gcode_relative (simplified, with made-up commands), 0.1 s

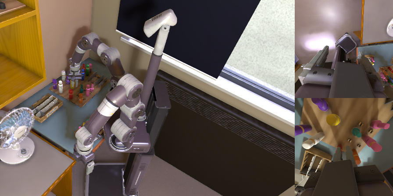R 354 -460 122, 1 0 -100, -99 -13 -1, 17. L 252 331 355, 1 0 -100, 59 -81 0, 94. Base. Camera 247 931 1426, -24 -69 -69, -97 12 21

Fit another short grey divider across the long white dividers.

T1 G91 G1 X-20.7 Y-20.0 Z-2.6 A0.2 B0.1 C-4.6 S16.7
